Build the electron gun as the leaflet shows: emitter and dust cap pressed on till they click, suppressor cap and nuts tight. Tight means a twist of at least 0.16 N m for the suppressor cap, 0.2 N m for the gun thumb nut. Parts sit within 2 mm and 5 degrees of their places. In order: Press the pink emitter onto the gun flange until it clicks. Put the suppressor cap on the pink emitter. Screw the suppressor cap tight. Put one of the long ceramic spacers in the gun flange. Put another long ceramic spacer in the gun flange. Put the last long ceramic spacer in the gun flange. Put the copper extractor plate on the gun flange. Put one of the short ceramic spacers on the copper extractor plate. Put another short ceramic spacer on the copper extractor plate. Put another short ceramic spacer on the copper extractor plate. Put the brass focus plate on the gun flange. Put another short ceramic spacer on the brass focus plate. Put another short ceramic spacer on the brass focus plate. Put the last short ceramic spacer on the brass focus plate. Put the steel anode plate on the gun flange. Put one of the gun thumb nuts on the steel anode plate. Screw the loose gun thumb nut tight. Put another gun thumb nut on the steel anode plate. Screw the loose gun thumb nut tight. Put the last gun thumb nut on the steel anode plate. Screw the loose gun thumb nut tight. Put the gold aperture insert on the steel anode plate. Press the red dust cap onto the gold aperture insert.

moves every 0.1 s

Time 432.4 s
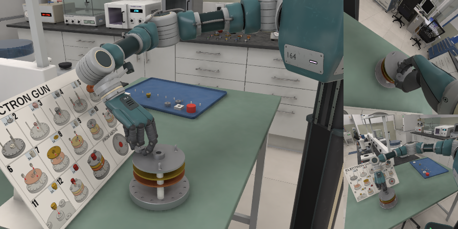C525 R478602428500600500586500449022t515528624i524566625m506565625r490540566l478539559e494544508

R502499499500503500500t500499500i500496500m500495500
R502499499500505500500i500496500m500494500
R502500500500511500500i500495500m500499499
R501500500500518500500i500495500
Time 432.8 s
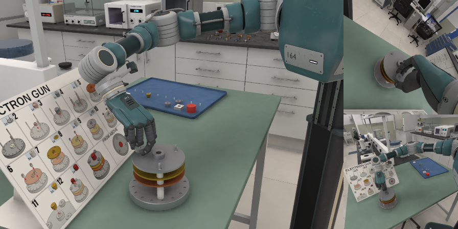C525 R479602427500600500581500441020t515526625i524561625m507561626r490540566l478539559e494544510

R501499501500532500500t500505499i500499500m500497499
R501499500500545500500t501512497i499497498m499493498r500500498l500500499e502492540
R501499500499546500500t502518495i498494497m499490497r500500497l501500497e502483535
R501499500499542500500t502517495i498493497m499489495
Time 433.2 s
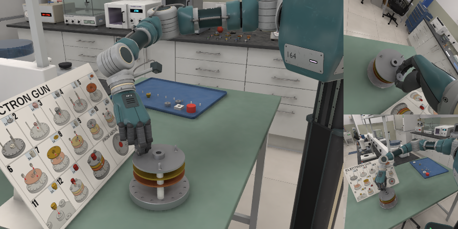C525 R479602428500600500535500406017t515529624i523560625m506562626r490540564l478539558e494540525

R501499499500539500500m500488495r500500497e501474515
R501499499500535500500r500500497l501501498
R502499500500531500500l501501498
R503499500500530500500r500500497l500500498e501495504
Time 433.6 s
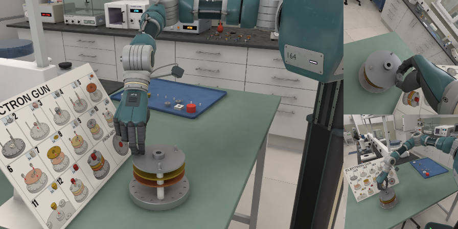C525 R479602427500600500482500402017t515529624i523560625m507561626r490540561l479540555e495530529

R503499500500532500500l500500498
R503499500501534499500r500500497l500500498
R503499500501536499500
R503500500501542500500r500501498l500501498
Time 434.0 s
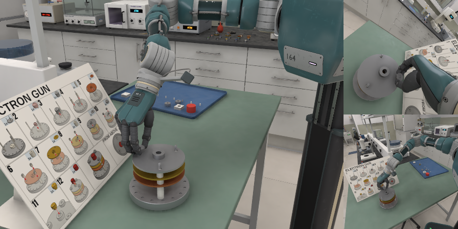C525 R478602427501600500437500422016t515530624i523560625m507562626r491540558l479540553e495532527

R503500500501549500500
R503500500501553500500
R503500500501553499500t502515496r499501499l500501499e498508456
R503500500501553499500
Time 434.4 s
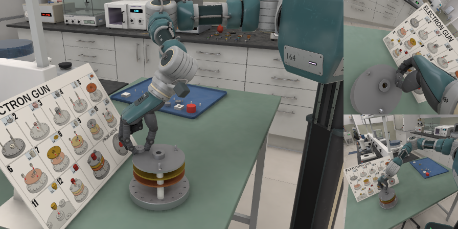C525 R478602427500600499401500487017t515530624i523561625m507562626r490541557l479541551e493536513

R504501500502554499500
R504501500502554499500m498487494r500502499e506508453
R504501500502553498500e508491452
R504501500502553498500e510487455
